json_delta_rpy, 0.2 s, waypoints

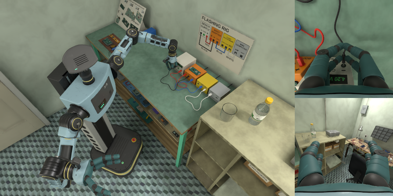R 456 -410 472, 96 28 -7, 29 -94 18, 112, tips 19 -66 131, 19 66 131, -19 66 131, -19 -66 131. L 348 583 56, -3 -4 -100, -88 48 0, 0, tips 19 4 131, 19 -5 132, -19 -10 131, -19 10 130. Base. Camera 686 -510 1157, -29 53 -80, 92 39 -7

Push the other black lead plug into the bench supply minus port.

{"right": {"position": {"x": 0.3, "y": 0.0, "z": -0.1}, "rotation": {"roll": 0.0, "pitch": -0.1, "yaw": 0.0}, "index": {"index_x": 0.0, "index_y": -0.1, "index_z": 0.0}, "middle": {"middle_x": 0.0, "middle_y": -0.1, "middle_z": 0.0}}, "left": {"position": {"x": 5.5, "y": 10.0, "z": -0.1}, "rotation": {"roll": 0.1, "pitch": -0.1, "yaw": 0.1}, "thumb": {"thumb_x": 0.0, "thumb_y": -22.0, "thumb_z": -13.4}, "index": {"index_x": 0.0, "index_y": 34.6, "index_z": -24.7}, "middle": {"middle_x": 0.0, "middle_y": 31.9, "middle_z": -19.8}, "ring": {"ring_x": 0.0, "ring_y": -31.3, "ring_z": -19.9}}}
